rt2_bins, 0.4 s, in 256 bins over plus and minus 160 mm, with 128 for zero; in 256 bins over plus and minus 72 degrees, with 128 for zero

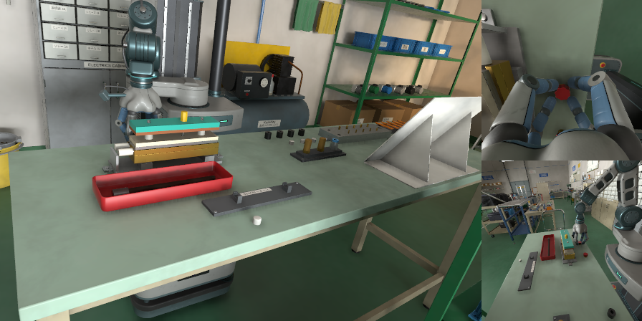R 290 -238 27, 0 0 -100, -75 66 0, 31, tips 0 -21 157, 28 0 157, 0 28 157, -29 0 157. Base. Camera 1212 -486 404, -77 50 -40, 49 86 14

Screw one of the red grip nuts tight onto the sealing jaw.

0 128 128 151 128 128 128 240 128 137 123 121 128 122 128 120 122 136 128 122 128 128 128
